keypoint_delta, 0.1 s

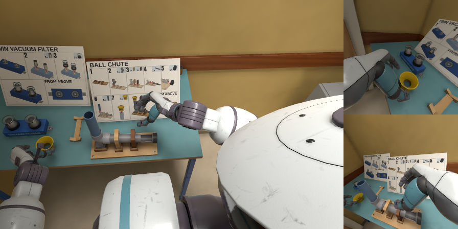R -86 764 539, -68 73 -7, -16 -5 99, 52, tips 22 22 153, 30 94 155, 6 94 154. L -522 937 466, 8 76 65, 99 1 -14, 59, tips 22 -4 153, 22 -112 155, 8 -54 93. Base. Camera 1803, 4 81 58, 100 -5 0

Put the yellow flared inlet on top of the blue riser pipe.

R500502500501500495499500504t500500500i500500500m500501500 L500502499500499501500499501t500500500m500500500 B500500500
